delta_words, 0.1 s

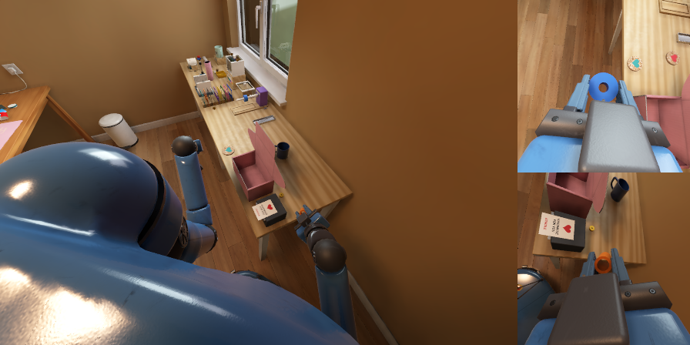R 164 597 271, -4 62 79, 70 -55 46, 28. L -306 575 579, -23 71 67, 95 0 32, 50. Base. Camera 842, 0 79 61, 100 0 0

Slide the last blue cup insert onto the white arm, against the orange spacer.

R right 0 close 28 L right 1 close 10 B482534484
